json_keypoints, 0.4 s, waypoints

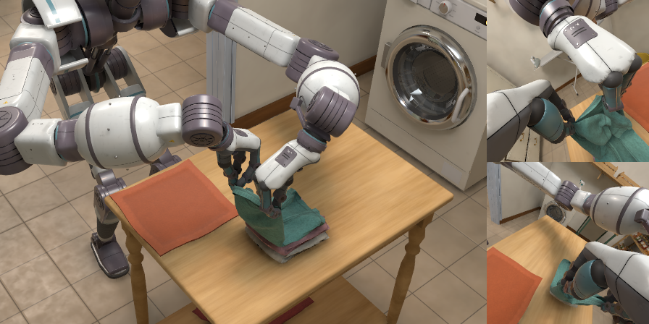R 766 -41 1003, 0 -4 -100, -8 100 -4, 0, tips 19 53 153, 31 64 155, 3 61 155. L 888 -26 1003, 0 -3 -100, -8 100 -3, 0, tips 22 -44 153, 31 -62 155, 4 -57 153. Base. Camera 1721 -694 2073, -61 43 -66, 55 83 3
{"right": {"points": [766.2, -35.8, 1122.6, 766.7, -50.7, 1003.1, 765.0, -30.8, 1002.3], "thumb": [19.5, 52.6, 152.9], "index": [30.5, 63.5, 155.2], "middle": [3.4, 61.1, 154.8]}, "left": {"points": [888.8, -22.1, 1123.3, 887.5, -15.6, 1003.1, 889.2, -35.5, 1003.6], "thumb": [22.1, -44.1, 153.3], "index": [30.8, -62.3, 154.9], "middle": [4.4, -56.7, 152.6]}, "base": [0.0, 0.0, 0.000]}

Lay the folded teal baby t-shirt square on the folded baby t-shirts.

{"right": {"points": [754.9, 115.0, 1076.6, 759.7, 61.0, 969.0, 758.2, 79.5, 961.6], "thumb": [26.6, 89.4, 134.5], "index": [28.1, 36.4, 142.0], "middle": [7.4, 48.0, 147.4]}, "left": {"points": [877.9, 130.8, 1076.1, 879.8, 97.2, 960.5, 881.5, 78.6, 967.6], "thumb": [26.5, -83.0, 136.0], "index": [27.5, -34.9, 141.7], "middle": [6.9, -48.5, 147.5]}}
